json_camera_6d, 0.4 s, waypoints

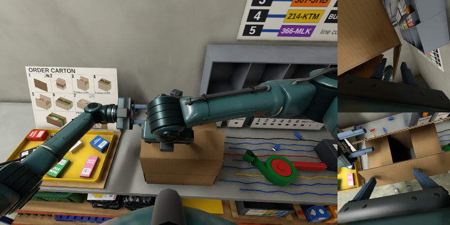R -1 82 493, 2 36 93, 100 2 -3, 101. L -59 8 595, 100 3 -4, 3 -99 10, 40. Base. Head 0 44. Camera 656, 0 -72 -70
{"right": {"position": [-0.001, 0.082, 0.493], "rotation": [0.034, -0.934, 0.356, 0.999, 0.024, -0.031], "gripper": 0.101}, "left": {"position": [-0.059, 0.008, 0.595], "rotation": [0.037, 0.097, 0.995, 0.031, -0.995, 0.096], "gripper": 0.040}, "base": [0.000, 0.000, 0.000], "head": [-0.001, 0.769]}

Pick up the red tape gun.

{"right": {"position": [0.006, 0.051, 0.443], "rotation": [0.034, -0.929, 0.367, 0.999, 0.024, -0.031], "gripper": 0.052}, "left": {"position": [-0.108, 0.002, 0.593], "rotation": [0.021, 0.151, 0.988, 0.038, -0.988, 0.150], "gripper": 0.040}, "base": [0.000, 0.000, 0.000], "head": [0.000, 0.769]}
